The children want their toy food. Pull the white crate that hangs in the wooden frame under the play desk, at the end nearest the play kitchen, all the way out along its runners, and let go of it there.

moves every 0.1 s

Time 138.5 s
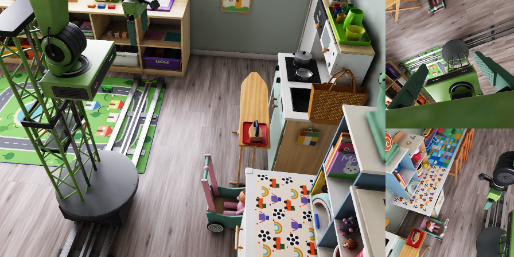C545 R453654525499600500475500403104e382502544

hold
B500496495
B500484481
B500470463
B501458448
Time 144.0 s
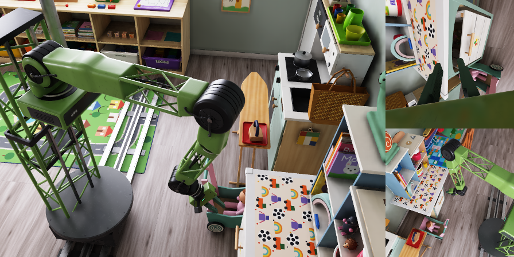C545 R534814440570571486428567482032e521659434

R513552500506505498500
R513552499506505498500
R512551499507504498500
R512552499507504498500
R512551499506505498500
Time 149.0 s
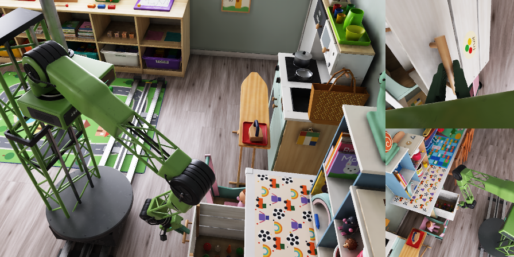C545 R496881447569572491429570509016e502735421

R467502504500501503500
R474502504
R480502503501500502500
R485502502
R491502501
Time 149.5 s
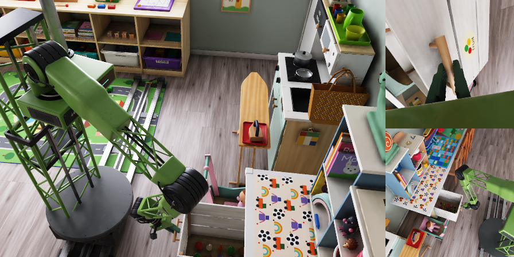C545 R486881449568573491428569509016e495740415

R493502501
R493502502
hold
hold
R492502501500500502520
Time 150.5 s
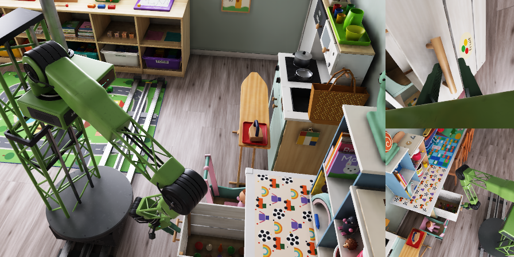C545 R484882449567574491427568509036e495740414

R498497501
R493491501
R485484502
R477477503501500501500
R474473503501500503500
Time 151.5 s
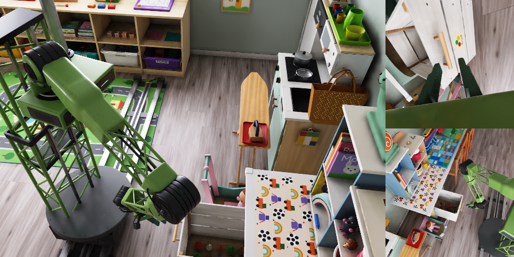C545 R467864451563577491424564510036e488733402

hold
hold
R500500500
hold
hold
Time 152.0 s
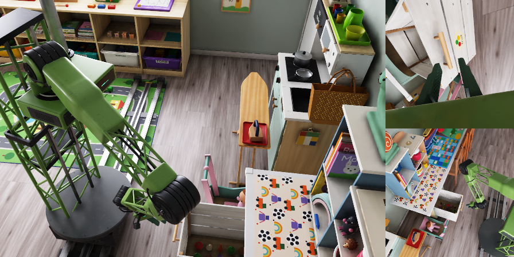C545 R467863451563577491424564510036e488733402

hold
hold
hold
hold
hold
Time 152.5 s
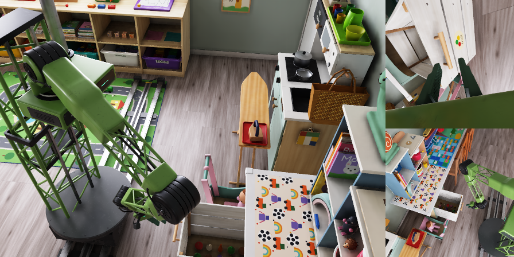C545 R467863451563577491424564510036e488733402

hold
hold
hold
hold
hold
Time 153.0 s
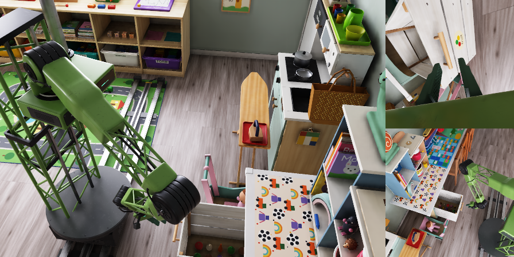C545 R467863451563577491424564510036e488733402

done
